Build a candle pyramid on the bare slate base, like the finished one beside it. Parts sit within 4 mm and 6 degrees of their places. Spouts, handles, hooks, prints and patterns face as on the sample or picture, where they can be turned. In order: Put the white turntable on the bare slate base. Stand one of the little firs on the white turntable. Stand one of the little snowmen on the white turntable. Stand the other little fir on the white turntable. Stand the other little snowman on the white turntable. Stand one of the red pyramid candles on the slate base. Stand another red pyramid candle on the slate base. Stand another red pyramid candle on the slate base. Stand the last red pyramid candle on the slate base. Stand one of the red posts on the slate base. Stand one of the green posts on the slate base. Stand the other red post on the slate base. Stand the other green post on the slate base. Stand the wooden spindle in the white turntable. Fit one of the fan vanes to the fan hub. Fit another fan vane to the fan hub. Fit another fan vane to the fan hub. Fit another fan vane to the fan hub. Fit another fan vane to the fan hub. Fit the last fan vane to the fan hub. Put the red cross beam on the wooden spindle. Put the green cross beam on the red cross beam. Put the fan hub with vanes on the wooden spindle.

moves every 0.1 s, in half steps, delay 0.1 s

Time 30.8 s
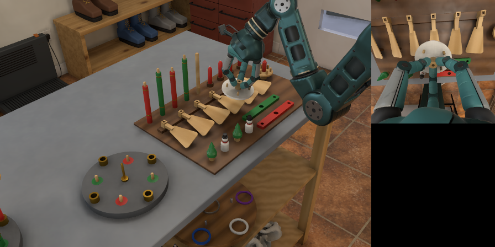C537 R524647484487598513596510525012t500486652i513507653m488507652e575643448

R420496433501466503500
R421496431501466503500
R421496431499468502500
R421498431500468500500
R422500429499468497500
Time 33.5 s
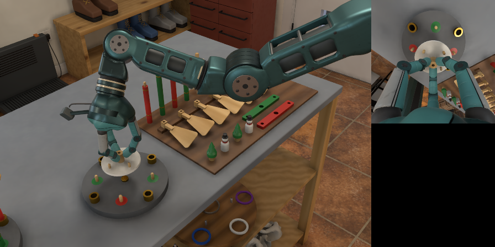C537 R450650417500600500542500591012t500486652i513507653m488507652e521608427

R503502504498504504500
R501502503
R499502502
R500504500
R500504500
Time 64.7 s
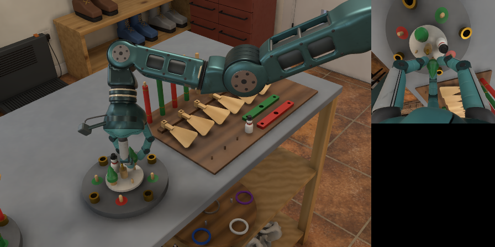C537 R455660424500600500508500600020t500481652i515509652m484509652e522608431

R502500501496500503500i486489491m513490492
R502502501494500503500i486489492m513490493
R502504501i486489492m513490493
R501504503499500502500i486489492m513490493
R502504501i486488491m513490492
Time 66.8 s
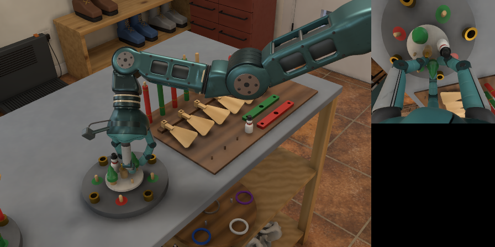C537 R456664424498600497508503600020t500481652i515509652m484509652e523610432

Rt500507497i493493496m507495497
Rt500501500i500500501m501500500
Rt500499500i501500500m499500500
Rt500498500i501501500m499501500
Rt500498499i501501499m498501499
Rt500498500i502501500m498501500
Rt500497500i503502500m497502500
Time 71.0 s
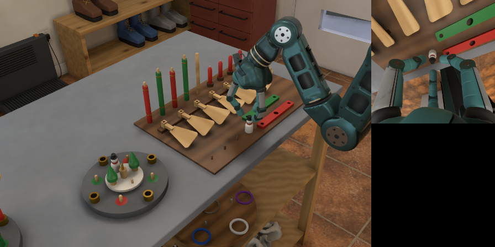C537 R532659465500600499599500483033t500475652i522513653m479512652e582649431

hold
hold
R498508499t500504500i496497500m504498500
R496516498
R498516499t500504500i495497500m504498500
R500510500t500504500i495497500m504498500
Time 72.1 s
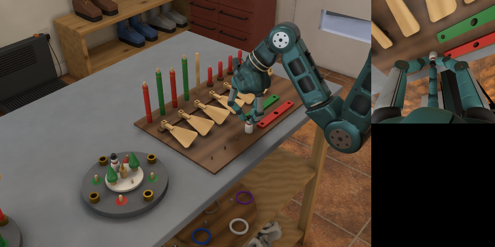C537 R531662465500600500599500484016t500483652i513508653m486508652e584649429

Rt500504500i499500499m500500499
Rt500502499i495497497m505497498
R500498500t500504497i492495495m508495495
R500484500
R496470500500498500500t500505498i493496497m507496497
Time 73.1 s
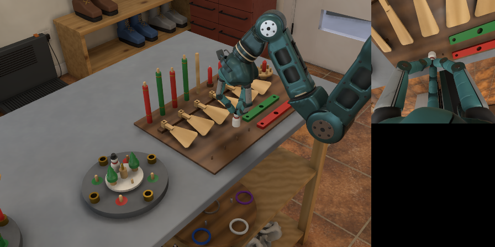C537 R520654463500600500600500496006t500487652i508504652m489506652e572646436

R408488443499464502500t500510495i489493493m512492492
R411490437499464502500t500511495i488493493m513492492
R412490435499464502500t500511494i487492492m514491491
R414492432499466502500
R416492431499466502500
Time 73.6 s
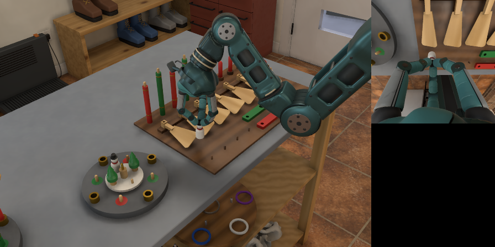C537 R497652449501600500596499526005t500487652i507504652m490506652e555639435

R418492428499468502500t500512494m514490491
R421494427499470502500
R419494426499470502500m514490491
R421496427499472502500i487492492m514490491
R426498427499474502500m514490491
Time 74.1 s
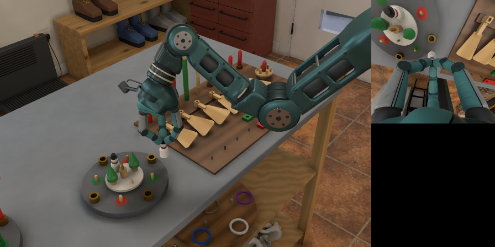C537 R475650430501600500584499554005t500488652i507504652m490506652e540630429

R432502432499476502500m514490491
R449506451499482502500m514490491
R467510469499490502500m514490491
R484510487m514490491
Rm514490491
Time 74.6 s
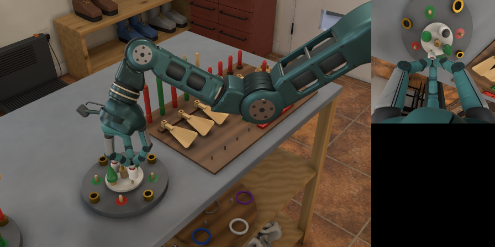C537 R456651412501600500571499571005t500488652i507504652m490506652e529619422

R501504503499500502500m514490491
Rm514489491
Rm514489491
Ri488492492m514489491
Ri488492492m514489490
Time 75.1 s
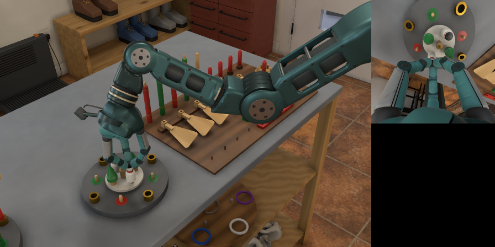C537 R456652412500600500570500571005t500488652i507504652m490506652e529619422

Ri488492492m514489490
Ri488492492m514489490
Ri488492492m514489490
Rm514489491
Rm513489491
R500500500502500501500i488492493m513489491
R499500502505500498500i488492492m513489490
R497498501507500495500i488492492m513489490
R497500501i488492492m513488490
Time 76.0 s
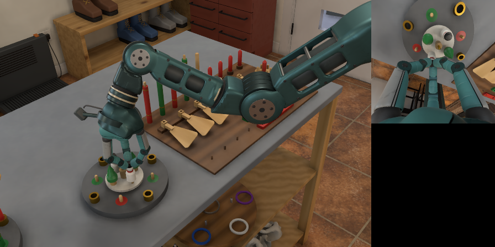C537 R456652413501600502570498571005t500487652i507504652m490506651e529619422

R500502500503500499500t499512493i488492492m513488491
R500504500i488492493m513488491
R500504500i488492493m513488491
R500508500i488492493m513488491
R500510500i488492493m513488491
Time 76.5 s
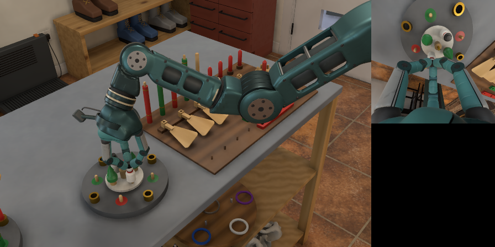C537 R455653413502600504570496571005t500488651i507504652m490506651e528618421

R500508500i488492493m513488491
Rt499512494i488492493m513488491
Ri488492493m513488491
Ri488492492m513488490
Ri488492492m513488490
R500508500t499513493i489492492m513488490
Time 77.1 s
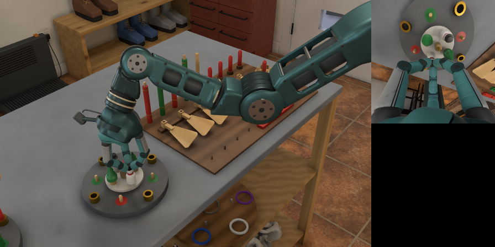C537 R455654413502600504570496571005t500488651i507504652m490506651e528619421

R502514501t499513493i489492492m513488490
R502512501t499513493i489492493m513488491
Rt499513493i489492493m513488491
Rt499513493i489492493m513488491
R500502500t499513493i489492493m513487491
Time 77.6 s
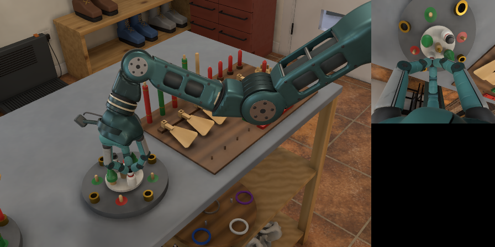C537 R456656413502600504570496571005t500488651i507504652m490506651e529619421

Rt499510495i492494495m510491493
Rt500503498i497498498m503497498
Rt500499500i501500500m499500500
Rt500499500i501501500
Rt500498500i502501500m499501500
Rt500498500i502501500m498501500
Rt500494500i507504500m495503500
Rt500488500i511507500m490506500
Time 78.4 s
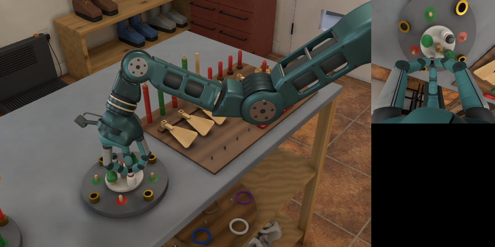C537 R456656413502600504570496571010t500485652i510506652m488507652e529619421

Rt500490501m492504501
Rt500496501i507504501
R500496500
R500482500
R503466506
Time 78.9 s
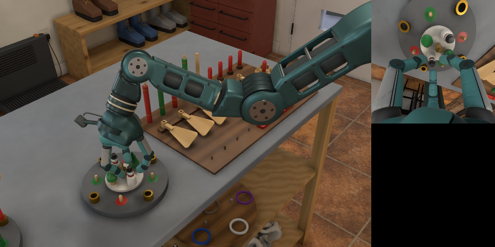C537 R456656413502600504570496571032t500475653i521512653m479512653e529619421

R518454530500504500500
R535452557500508500500
R548462580500512500500
R557476589498514499500
R557484593498516499500
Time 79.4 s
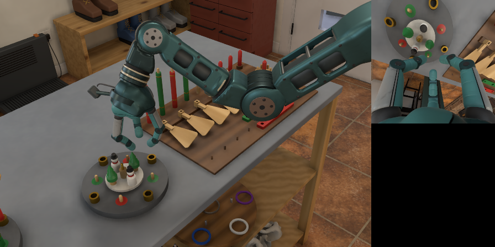C537 R464645426502600504575496566032t500475653i521512653m479512653e531621426

R557488593500516500500
R557492593500516500500
R559494594500518500500
R559496594500518500500
R556496595500520500500
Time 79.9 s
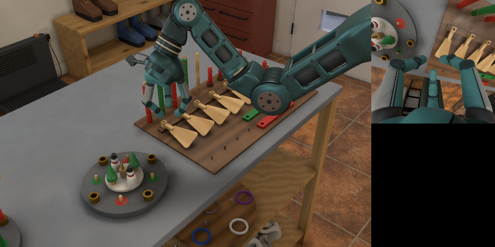C537 R480642451501600502584498554032t500475653i521512653m479512653e540627439

R554498594500520500500
R556498595501520498500
R556500595501520498500
R556500595500522500500
R554502594500522500500
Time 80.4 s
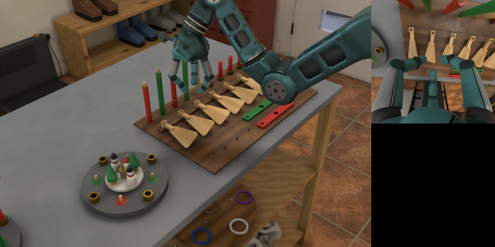C537 R493642474501600502592498539032t500475653i521512653m479512653e548629452

R554502594500520500500
R553502596500520500500
R553502596500520500500
R552504598500520500500
R552506598502518501500
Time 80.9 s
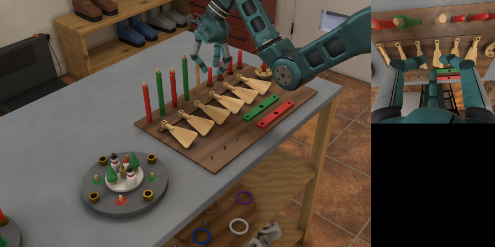C537 R508642500501600501598499520032t500475653i521512653m479512653e557627464

R551506597502518501500
R551508597500518500500
R549510596500516500500
R548512598502514501500
R544514600502512501500
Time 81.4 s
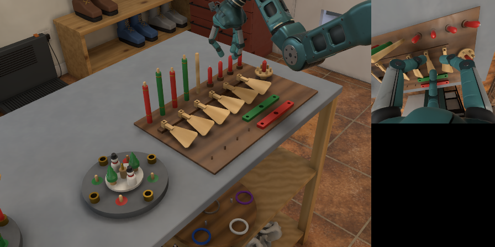C537 R522645526501600500600499503032t500475653i521512653m479512653e566621477

R543518599500512500500
R536526594500510500500
R528534585502508501500
R516536556
R506534528502502501500
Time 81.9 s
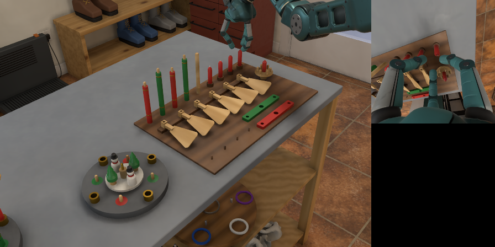C537 R534652553500600499600500492032t500475653i521512653m479512653e571607490

R498522508
hold
R498500499
hold
hold
R497512501t500505500i495497500m505497500
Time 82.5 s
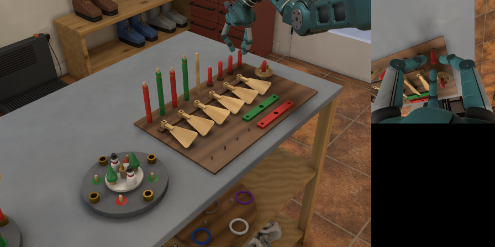C537 R534656555500600500600500492032t500475653i521512653m479512653e572604491

R497524501
R498524499t500505500i495497500m505497500
R500516500t500505500i495497500m505497500
R500508500t500505500i495497500m505497500
Rt500505500i495497500m505497500
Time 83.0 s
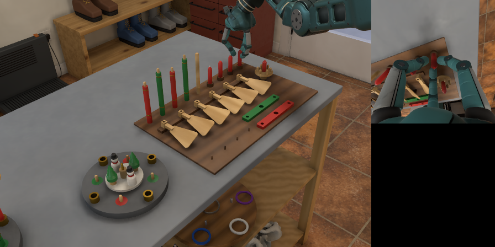C537 R534660555500600500600500492021t500481653i516509653m484509653e572605491

Rt500505500i495497500m505497500
Rt500505500i495497500m505497500
Rt500504498i494496497m506496497
R500498500t500512493i484491489m516491489
R500486500t500519488i475486481m525486481
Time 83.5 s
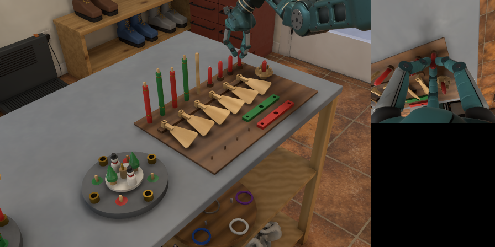C537 R534660555500600500600500492010t500487653i512507654m488507654e572605491

R499468497t500521487i473485479m527485479
R499452481t500520488i474485480m526485480
R496446457
R483456430500502500500
R468468411
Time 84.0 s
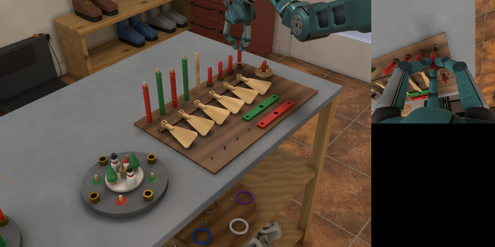C537 R533651551500600500600500492007t500488652i511506652m490506652e572609489

R456482402498500499500
R449488403498498499500
R446494406498496499500
R442496408498494499500
R439498409498494499500
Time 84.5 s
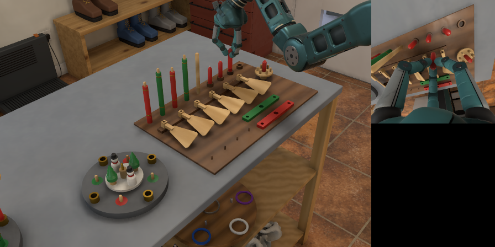C537 R522646526500600501600500493007t500488652i511506652m490506652e566623475

R437498410500494500500
R436500412499492502500
R434500415497492501500
R431502416498492499500
R431502416500494500500
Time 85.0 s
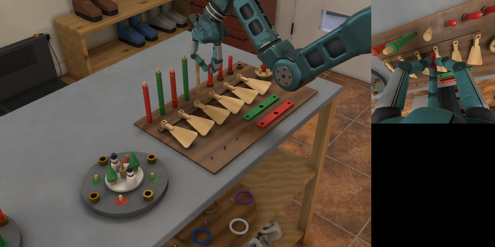C537 R504645502500600500600500499007t500488652i511506652m490506652e557628463

R431502416500494500500
R429502420499492502500
R427502421499492502500
R427504421500494500500
R427504421500494500500
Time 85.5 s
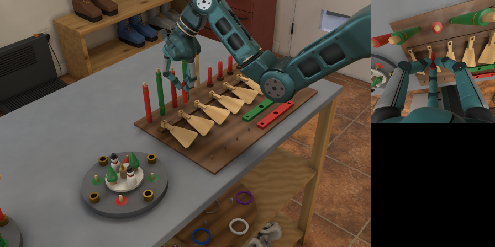C537 R485646480500600500600500506007t500488652i511506652m490506652e547628452

R427504421
R426504422499496502500
R425506424499496502500
R422506425
R421506427502498501500
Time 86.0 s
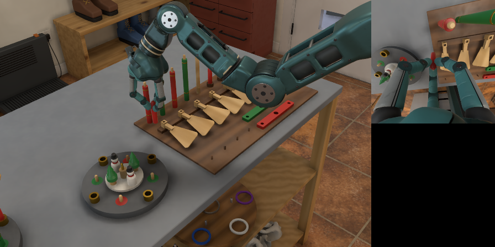C537 R465647459500600500599500510007t500488652i511506652m490506652e536622441

R421506427
R420506429499500502500
R422508434499502502500
R427510441
R446512456501502503500
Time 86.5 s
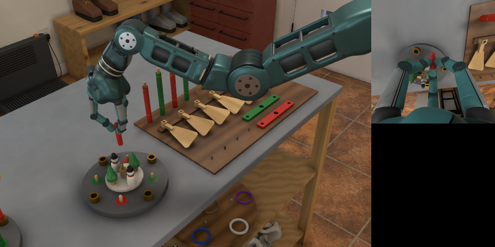C537 R443649440501600500599499511007t500488652i511506652m490506652e523609431

R464512474
R482510491
R494504499
hold
R499502502
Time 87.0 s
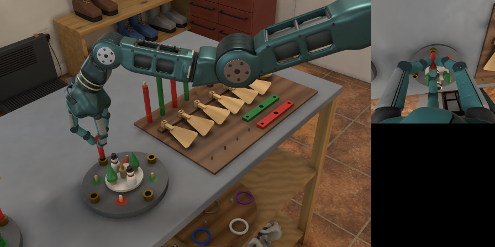C537 R434652433500600500600500510007t500488652i511506652m490506652e517600428

hold
hold
hold
R502500501
hold
hold
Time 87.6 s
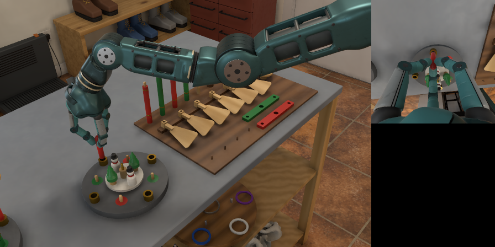C537 R434653433500600500600500510007t500488652i511506652m490506652e517600428

Rt500519489i473485480m526486481
Ri473485480m526486481
Ri473485480m526486481
Ri473485480m526486481
R500502500i473485480m526486481
R500504500i473485480m526486481
R500506500i473485480m526486481
R500510500i473485480m526486481
R500512500i473485480m526486481
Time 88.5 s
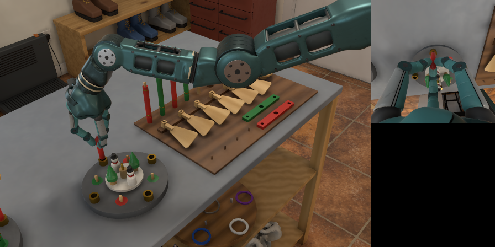C537 R434653433500600500600500510007t500488652i511506652m490506652e517600428

R500508500i473485480m526487481
Ri473486480m526487481
Ri473486480m526487481
Ri473486480m526487481
Ri473486480m526487481
R502510501i473486480m526487481
R503518499498500499500i473486480m526487481
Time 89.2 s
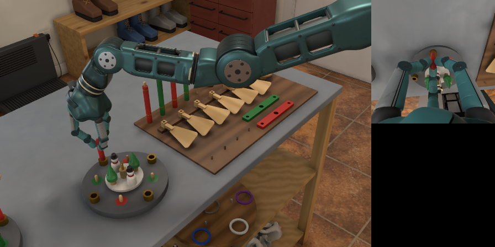C537 R434655433500600500600500510007t500488652i511506652m490506652e517600428

R503524499i473486480m526487481
R502526501i473486480m526487481
Ri473486480m526487481
Ri473486480m526487481
R501506498i473486480m526487481
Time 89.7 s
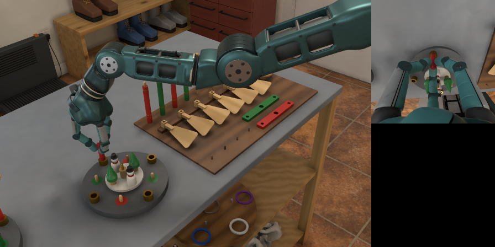C537 R434658433499600500600501510007t500488652i511506652m490506652e518600428

R500502500i473486480m526487481
R500500500500500500500i473486480m526487481
Ri473486480m526487481
Ri473486480m526487481
Ri473486480m526487481
Ri473486480m526487481
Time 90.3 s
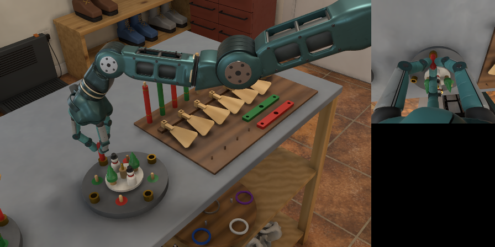C537 R434658433500600500600500510008t500487652i511506653m489506652e518601428

Ri473486480m526487481
Rt500514492i479489486m521490486
Rt500505498i492496496m507496496
Rt500499500i501500500m499500500
Rt500499500
Rt500498500i501501500m499501500
Rt500498499i501501499m499501499
Rt500494499i505503499m495503499
Rt500490500i510506499m490506500
R500500500t500492501i508505500m492505500
hold
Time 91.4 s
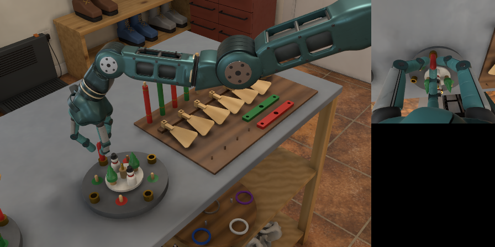C537 R434658433500600500600500510022t500480652i517510652m484509652e518601428

R500498500m498501500
R500484500
R502468501
R509456505500498500500
R523452512
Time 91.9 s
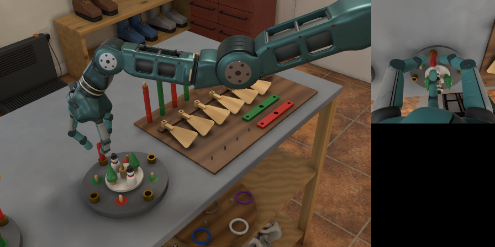C537 R434655433500600500600501510033t500476653i522513652m479512652e518601428

R549458531500494500500
R571468549500492500500
R580478563501492498500
R579484569499492497500
R577488572499492497500
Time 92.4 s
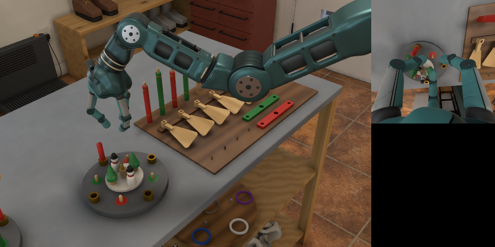C537 R448645443499600500599501515033t500476653i522513652m479512652e526613433

R575490576499494497500
R574490578501494498500
R572490578
R572492578498498499500
R569494579498498499500
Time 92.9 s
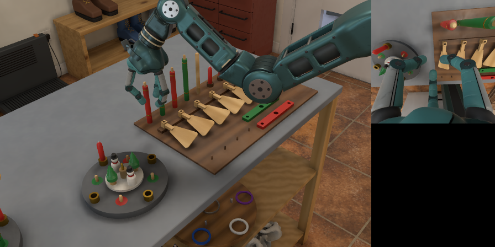C537 R467642461499600500598501520033t500476653i522513652m479512652e536622445

R568494581501498498500
R568494581501498498500
R565496582
R564498584
R564498584
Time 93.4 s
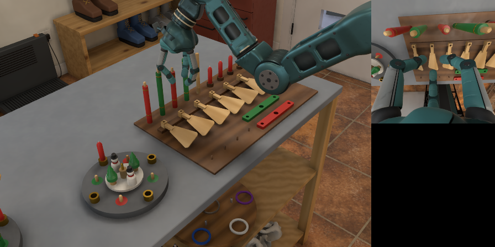C537 R487640484499600500598501522033t500476653i522513652m479512652e546624457

R562498585
R562500585
R561500586
R558502587
R557506589501498498500
